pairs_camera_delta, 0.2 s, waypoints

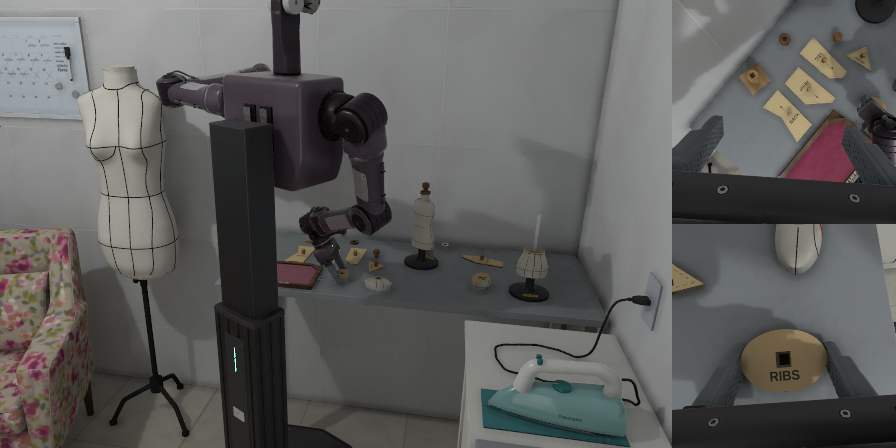R 18 173 1872, 47 86 20, -22 33 -92, 71. L -148 -256 1961, 34 81 47, 40 32 -86, 110. Base. Camera 816, 0 -94 -34

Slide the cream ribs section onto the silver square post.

R: position x=+0 y=-1 z=+1 rotation rx=-0.2 ry=+0.0 rz=+0.0 grip=-3 | L: position x=+0 y=+0 z=+0 | base forward=+0 left=+0 turn_left=+0.0
